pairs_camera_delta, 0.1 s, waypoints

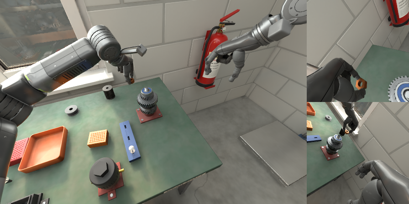R 229 -97 430, 4 70 71, -74 -46 50, 63, tips 15 7 124, 24 86 126, 6 86 126, -10 40 66, -21 39 59. L -105 -103 563, 4 70 71, -10 71 -69, 11, tips 15 -29 124, 16 -65 126, 6 -45 63, -10 -42 56, -21 -41 51. Base. Head 10 32. Camera 478, -4 -71 -71

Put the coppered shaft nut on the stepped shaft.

R: position x=+0 y=-1 z=+0 rotation rx=-0.1 ry=+0.0 rz=-0.1 grip=+1 thumb thumb_x=+0 thumb_y=+0 thumb_z=+0 index index_x=+0 index_y=+0 index_z=+0 middle middle_x=+0 middle_y=+0 middle_z=+0 ring ring_x=+0 ring_y=+0 ring_z=-1 little little_x=+1 little_y=+0 little_z=+0 | L: position x=+40 y=+15 z=-68 rotation rx=-1.8 ry=-21.9 rz=-22.1 grip=-11 thumb thumb_x=+1 thumb_y=-14 thumb_z=-4 index index_x=+2 index_y=+14 index_z=-4 middle middle_x=+0 middle_y=+0 middle_z=+0 ring ring_x=+1 ring_y=+1 ring_z=+1 little little_x=+0 little_y=+0 little_z=+0 | base forward=+0 left=+0 turn_left=+0.0 | head pan=-0.3 tilt=-0.1
